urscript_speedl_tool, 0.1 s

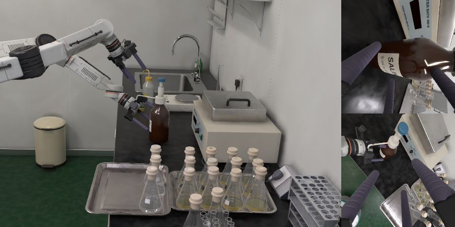R -131 484 1873, 55 80 23, 74 -60 31, 87. L -46 746 2004, 83 50 -24, 48 -87 -14, 105. Camera 1643, 2 33 94, 100 -5 0

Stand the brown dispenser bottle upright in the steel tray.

speedl(in_tool([0.004, 0.003, 0.007, 0.00, 0.00, 0.00]), a=5) # right
rq_move(64) # right
speedl(in_tool([-0.063, -0.014, -0.019, 0.00, 0.00, 0.00]), a=5) # left
rq_move(70) # left
